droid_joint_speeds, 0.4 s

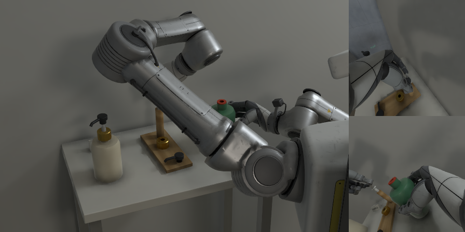R joints 53 10 -49 106 -163 50 -66, 512 295 78, -5 96 -26, 100 5 0, 71, tips 11 7 134, 26 93 135, 7 94 135, -11 95 131. L joints -39 132 42 108 -101 89 -33, 529 476 157, 42 11 -90, 19 -98 -3, 4, tips 17 -36 122, 19 -65 124, 7 -47 80, -11 -43 71. Torso joints 581. Camera -927 378 952, 86 3 -51, 2 -100 -3

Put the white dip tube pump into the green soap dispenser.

[0.00, 0.00, 0.00, 0.00, 0.00, 0.00, 0.00, 0.46, 0.000, 0.000, 0.000, 0.000, 0.000, 0.000, 0.000, 0.000, 0.000, 0.000, 0.000, 0.000, 0.00, 0.00, 0.00, 0.00, 0.00, 0.00, 0.00, 1.00, 0.003, -0.016, 0.000, 0.001, 0.016, 0.001, 0.000, 0.000, 0.000, 0.000, 0.000, 0.000, 0.000]
